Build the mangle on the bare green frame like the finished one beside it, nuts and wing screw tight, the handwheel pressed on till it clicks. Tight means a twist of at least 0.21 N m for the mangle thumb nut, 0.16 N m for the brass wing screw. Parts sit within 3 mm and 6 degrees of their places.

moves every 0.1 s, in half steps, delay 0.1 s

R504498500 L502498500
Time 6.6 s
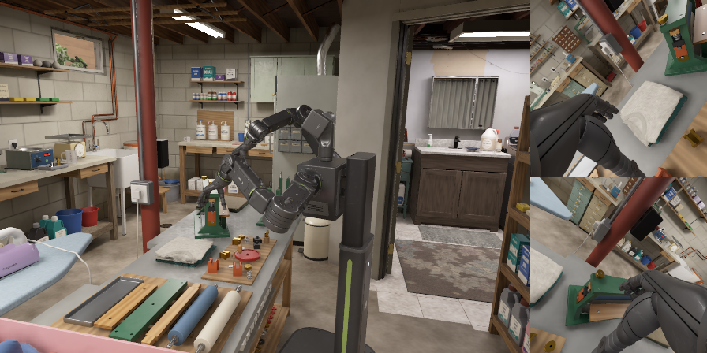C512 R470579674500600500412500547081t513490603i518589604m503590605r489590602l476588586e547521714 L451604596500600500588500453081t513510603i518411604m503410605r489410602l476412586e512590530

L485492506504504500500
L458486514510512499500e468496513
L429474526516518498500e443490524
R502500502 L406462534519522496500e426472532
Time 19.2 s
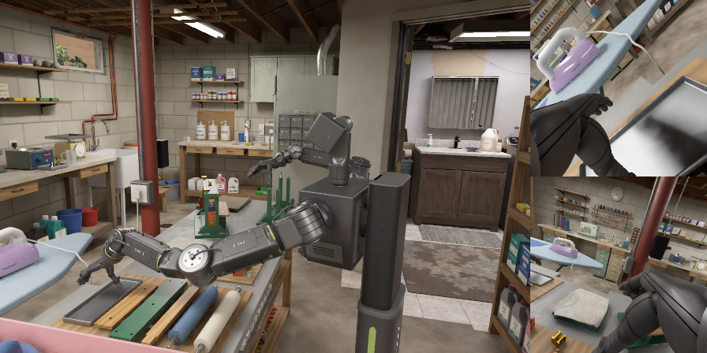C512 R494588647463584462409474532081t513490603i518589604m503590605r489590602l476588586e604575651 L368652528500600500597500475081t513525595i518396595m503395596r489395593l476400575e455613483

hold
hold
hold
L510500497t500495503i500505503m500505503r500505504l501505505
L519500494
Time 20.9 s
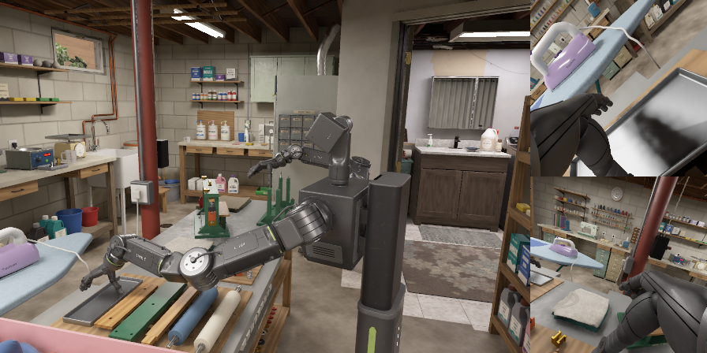C512 R494588647463584462409474532081t513490603i518589604m503590605r489590602l476588586e604575651 L369658528500600500597500475081t512525594i518396595m503395596r489395593l476402578e456615482

L502530498l499497497
L502522498
L500516498
L500514498
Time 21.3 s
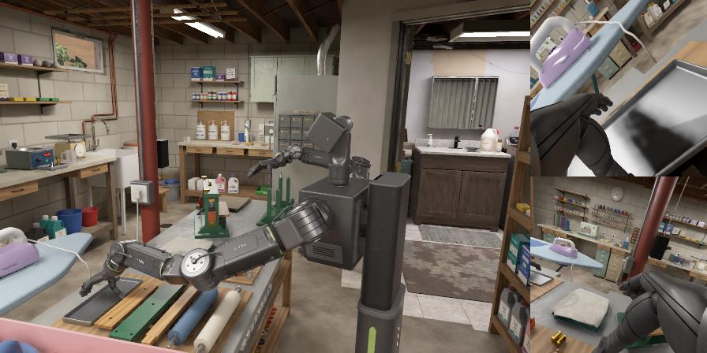C512 R494587647463584462409474532081t513490603i518589604m503590605r489590602l476588586e604575651 L369662528500600500597500475081t512526594i518396594m503395596r489395593l476400576e457616484

L500514498
Lt501499501
hold
Lt502498501
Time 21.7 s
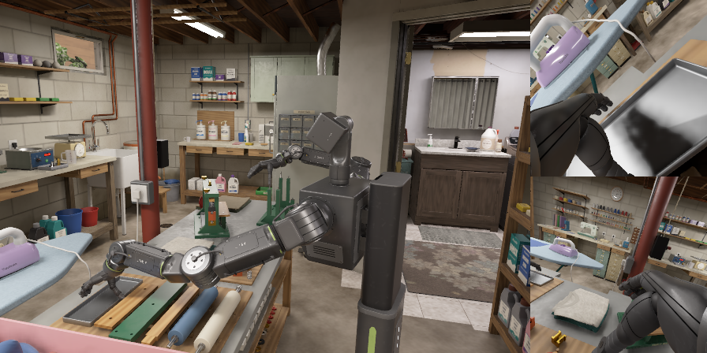C512 R494588647463584462409474532081t513490603i518589604m503590605r489590602l476588586e604575651 L369663528502600499597498475081t512527593i518396594m503395596r489395593l476400576e456616486

hold
Lt502498502
L502504498t502497503
L502494496t502496503
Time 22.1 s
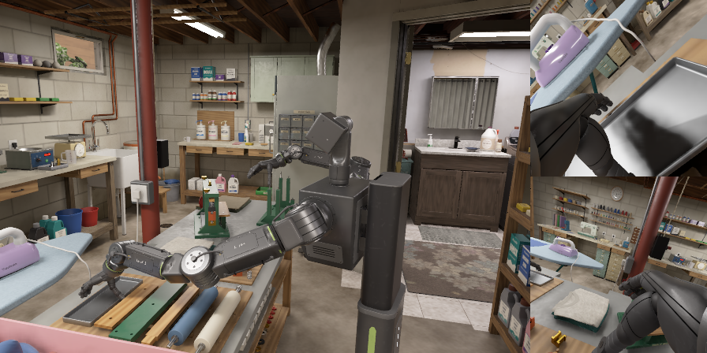C512 R494588647463584462409474532081t513490603i518589604m503590605r489590602l476588586e604575651 L369663528502600499597498475081t512528592i518396594m503395596r489395593l476400576e456616486

L502480498t502496503e498494486
L500462498t502496502
L500444498
L502440498t499501499
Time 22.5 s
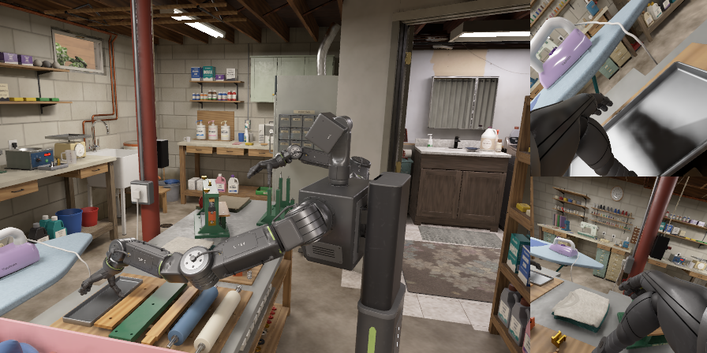C512 R494588647463584462409474532081t513490603i518589604m503590605r489590602l476588586e604575651 L369660528501600500597499475081t514524595i518396594m503395596r489395593l476400576e456615484

L502448498
L502464498
hold
hold
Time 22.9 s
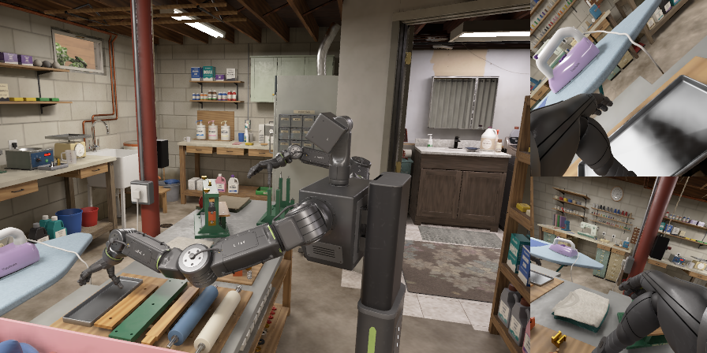C512 R494588647463584462409474532081t513490603i518589604m503590605r489590602l476588586e604575651 L369652528500600500597500475081t513525594i518396594m503395596r489395593l476400576e455613482

hold
hold
L510500497t500499501i500502502m500503502r500503502l501503503
L517500494t500497502i500504503m500505503r500505504l501505504
L517500494t500497503i500505504m500505504
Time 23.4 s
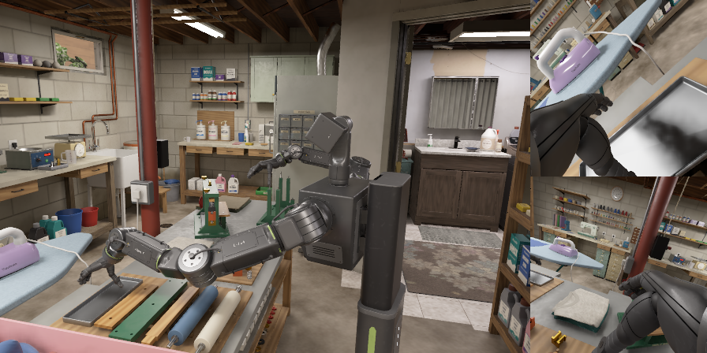C512 R494588647463584462409474532081t513490603i518589604m503590605r489590602l476588586e604575651 L369652528500600500597500475081t513525594i518396595m503396596r489396593l476401577e455613482

Lt500497503i500505504m500504503r500504503
Lt500497502i500503502
Lt500497501
Li500502501m500502501
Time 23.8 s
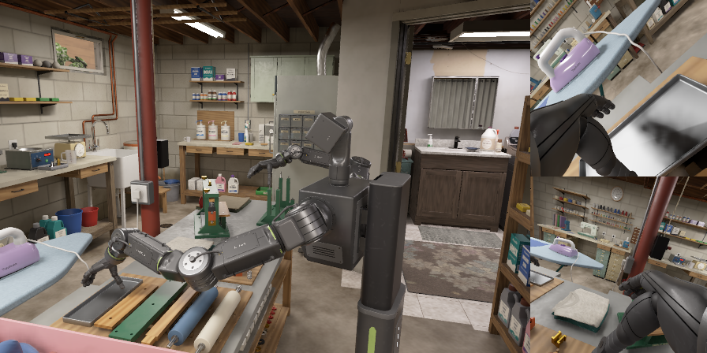C512 R494588647463584462409474532081t513490603i518589604m503590605r489590602l476588586e604575651 L371652527500600500597500475081t513521598i517402599m503401600r489401597l477405580e456614479

Lt500494502i500505502m500503501
L502508498t500500501i501500500m500500499
L502528498t500501500i500499499m500499499
L502546500
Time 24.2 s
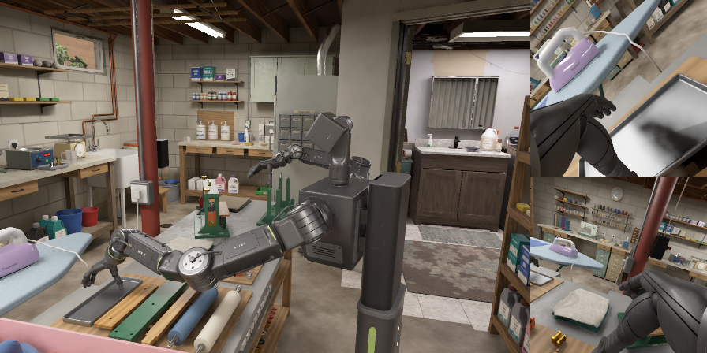C512 R494588647463584462409474532081t513490603i518589604m503590605r489590602l476588586e604575651 L371652527500600500597500475081t513517600i518405601m503404601r489402598l477405580e456614479

L502556500
L502552498i500499500
L502544498
L502530498
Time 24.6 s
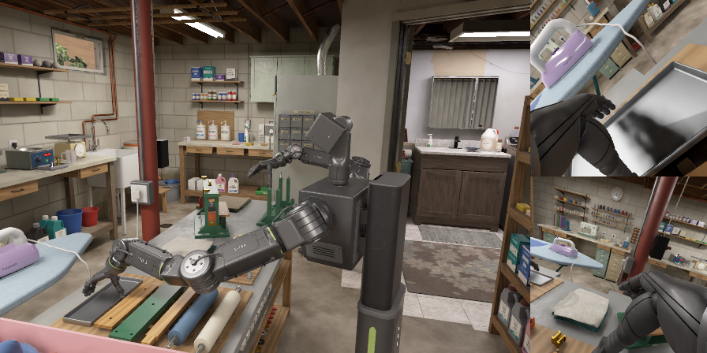C512 R494588647463584462409474532081t513490603i518589604m503590605r489590602l476588586e604575651 L371661528500600500597500475081t512520598i518403599m503402600r489402598l477405580e457616481

hold
L502526496t502498501
hold
Lt503497501
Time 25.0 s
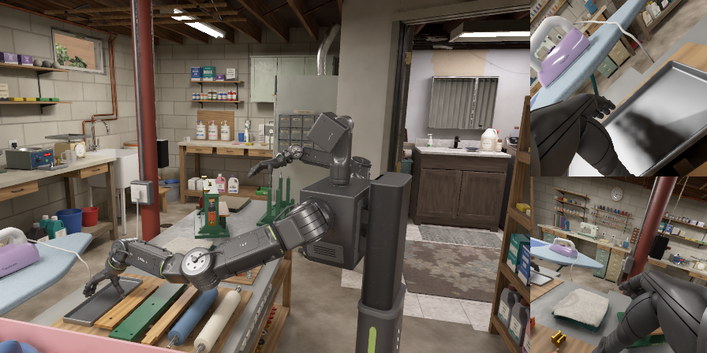C512 R494588647462584462409474532081t513490603i518589604m503590605r489590602l476588586e604575651 L371661528503600499597497474081t511521598i518402599m503402600r489402598l477405580e457616483

hold
L503520494t504496501
L501508494t504497502
L501494494t505497502
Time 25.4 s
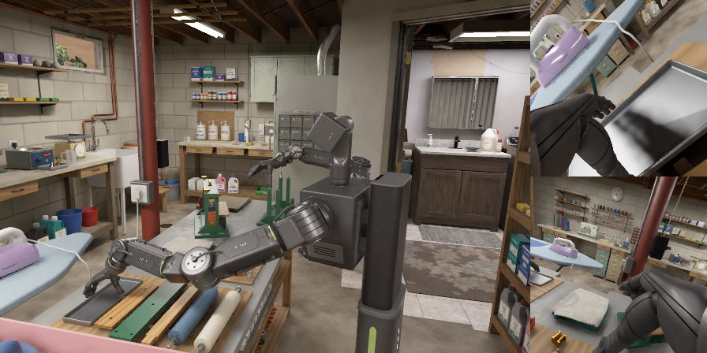C512 R494588647462584462409474532081t513490603i518589604m503590605r489590602l476588586e604575651 L371661528503600499597496474081t511519598i518402599m503402600r489402598l477405580e456616483

L500474496
L502454498
L502442498
L502446498t498501499
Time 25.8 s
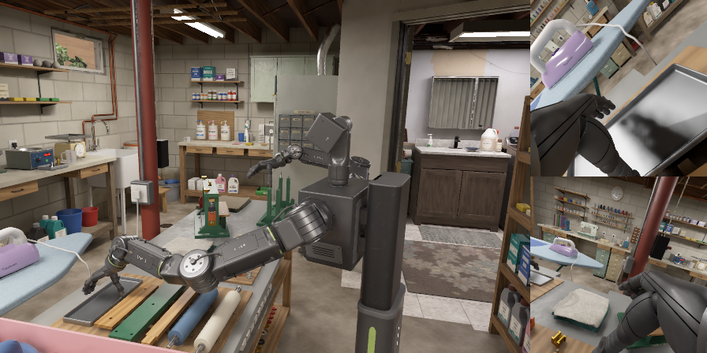C512 R493588647463585462409474532081t513490603i518589604m503590605r489590602l476588586e604575651 L371658528501600500597499475081t515517600i518402599m503402600r489402598l477405580e457616481

L502464498
hold
hold
hold
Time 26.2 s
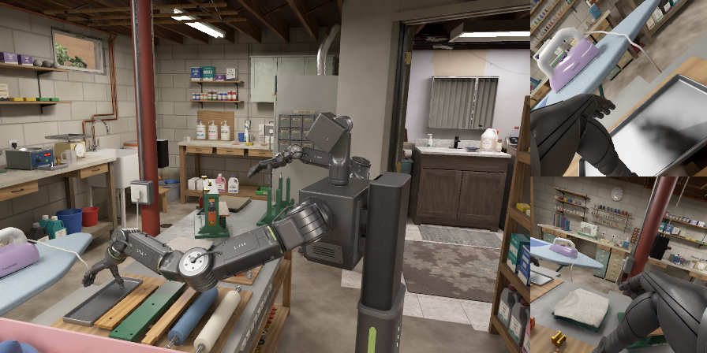C512 R494588647463584462409474532081t513490603i518589604m503590605r489590602l476588586e604575651 L371652528500600500597500475081t513518599i518402599m503402600r489402598l477405580e456614479

hold
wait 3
L502520498
L502538498
L502554498
